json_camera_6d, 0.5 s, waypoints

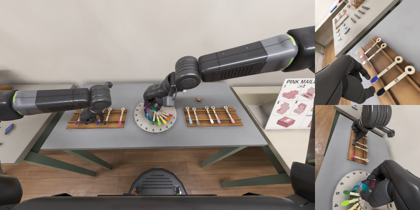R -17 14 468, 0 64 77, -92 -30 25, 3, tips 15 33 124, 16 59 125, 7 44 64, -10 41 57, -21 38 54. L -312 76 553, 0 64 77, 100 7 -6, 9, tips 15 -30 124, 15 -64 126, 7 -44 74, -9 -40 66, -22 -39 60. Base. Head 0 49. Camera 1390, 0 -64 -77
{"right": {"position": [-0.017, 0.014, 0.468], "rotation": [-0.388, 0.710, -0.587, -0.921, -0.298, 0.249], "gripper": 0.003, "thumb": [0.015, 0.033, 0.124], "index": [0.016, 0.059, 0.125], "middle": [0.007, 0.044, 0.064], "ring": [-0.010, 0.041, 0.057], "little": [-0.021, 0.038, 0.054]}, "left": {"position": [-0.312, 0.076, 0.553], "rotation": [0.088, -0.769, 0.633, 0.996, 0.068, -0.055], "gripper": 0.009, "thumb": [0.015, -0.030, 0.124], "index": [0.015, -0.064, 0.126], "middle": [0.007, -0.044, 0.074], "ring": [-0.009, -0.040, 0.066], "little": [-0.022, -0.039, 0.060]}, "base": [0.000, 0.000, 0.000], "head": [-0.003, 0.849]}

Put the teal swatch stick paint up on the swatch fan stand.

{"right": {"position": [-0.053, 0.020, 0.475], "rotation": [-0.396, 0.709, -0.584, -0.918, -0.309, 0.248], "gripper": 0.000, "thumb": [0.016, 0.044, 0.121], "index": [0.018, 0.049, 0.122], "middle": [0.007, 0.043, 0.065], "ring": [-0.009, 0.041, 0.057], "little": [-0.020, 0.039, 0.054]}, "left": {"position": [-0.335, 0.086, 0.565], "rotation": [-0.017, -0.771, 0.636, 1.000, -0.014, 0.010], "gripper": 0.009, "thumb": [0.015, -0.030, 0.124], "index": [0.015, -0.064, 0.125], "middle": [0.007, -0.044, 0.074], "ring": [-0.010, -0.040, 0.065], "little": [-0.021, -0.038, 0.059]}, "base": [0.000, 0.000, 0.000], "head": [-0.002, 0.846]}
